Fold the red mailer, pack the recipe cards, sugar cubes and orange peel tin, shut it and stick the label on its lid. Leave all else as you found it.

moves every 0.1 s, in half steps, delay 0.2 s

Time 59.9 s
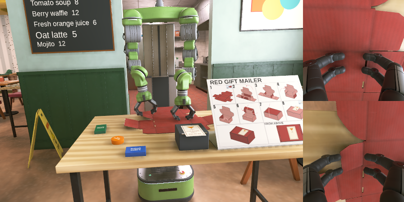C512 R497585538513599505599487506050t518466631i518532630m482532630r482466631e476514610 L550592527501600499600499506038t518527630i518473630m482473630r482527630e572531600

R492482495 Lm500495503
R470502494t500504499r500503500
R462536494t500498501r500499500 Li500496504
R474560494t500496501r500497500 Li500496504
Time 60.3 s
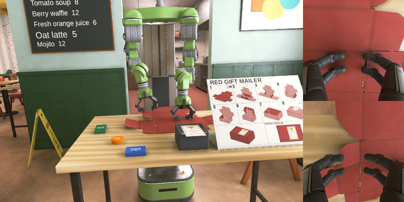C512 R497579538514599505599486506043t518473629i518532630m482532630r482471630e476512610 L550592527500600499600500506038t518527631i518473630m482473631r482527631e572531600

R498552496 Lt500501502m500495503
R518530497 Lr500502502
R532512500 Li500495504r500503502
R534496500
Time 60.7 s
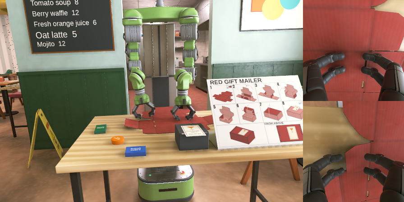C512 R494589538514599506599486506046t518469630i518532630m482532630r482469630e476516609 L550592527500600499600500506038t518527631i518473630m482473631r482527631e572531600

R526480498
R520466497t500502500
R522462497t500505500i500495499m500495499r500504499 Lt500501502
R528464500t500508498i500490497m500490497r500510497 Lr500503502
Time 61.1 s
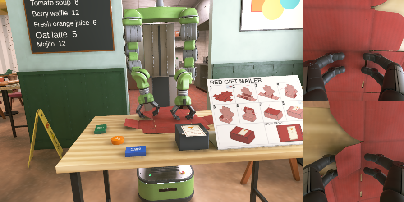C512 R500587539514599505599486506047t518469630i518532630m482532630r482469630e476515609 L550592527500600499600500506038t518527631i518473630m482473631r482527631e572531600

R536470498t500512496i500483494m500483494r500517494 Lt500502502m500494502r500504502
R542476499t500514494i500480491m500480491r500520491 Lm500494502
R548488499i500486493m500486493r500515493 Li500494505m500494503
R550502499t500510497i500488496m500488496r500513495 Li500494505m500494503
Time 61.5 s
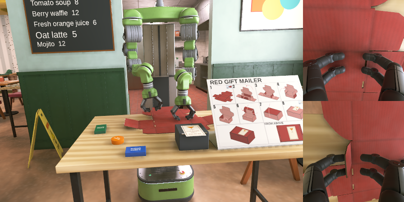C512 R506580539514599505599486506030t518476629i518522628m482522628r482477628e475512609 L550592527500600499600500506038t518527631i518473630m482473630r482527630e572531600

R546516501t500507500i500494501m500494501r500508500 Lr500504503
R542524499t500504502i500498504m500498504r500503504 Li500493505
R534530498t500491507i500512509m500510508r500490508 Lm500494503
R526534498t500494506i500509508m500508507r500492508
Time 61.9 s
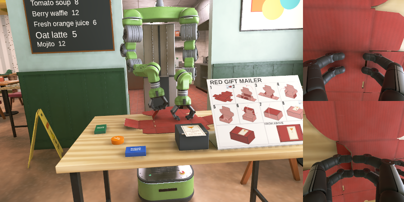C512 R517581540513599505599486506000t518491625i518506622m482507623r482493623e476512605 L550592527500600499600500506038t518527630i518473630m482473630r482527630e572531600

R516536499i500507505r500492506 Lt500502503
Rt500500501
R498488496r500497502 Li500492505
R489454491502510502500t500497499i500503500m500503500r500494501 Lm500493504
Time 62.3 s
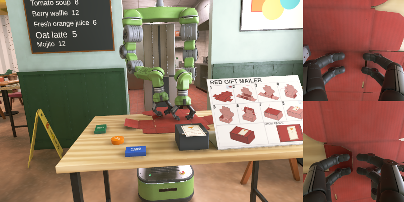C512 R522587540513599506599486506014t518485631i518515631m482515630r482486630e477515603 L550592527500600499600500506038t518527630i518473630m482473630r482527630e572531600

R473430476508536507500t500491500i500509500m500509500r500488500
R467428454511560509500t500487500i500514500m500514500r500482499 Lr500505503
R479448422511568511500t500487501i500514500m500514500r500486499
R495472397509568513500t500491501r500493499 Li500492505
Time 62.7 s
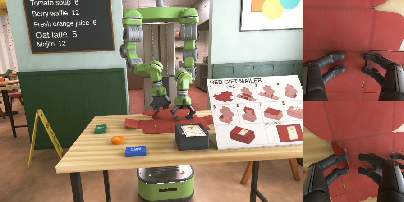C512 R518576537512599506599489487025t518479631i518520631m482520631r482477632e477511603 L550592527500600499600500506038t518527631i518473630m482473630r482527630e572531600

R509492386507568512500r500499500 Li500491505
R521506387507568512500r500501500
R529512390505568512500t500500499
R535518392503568512500
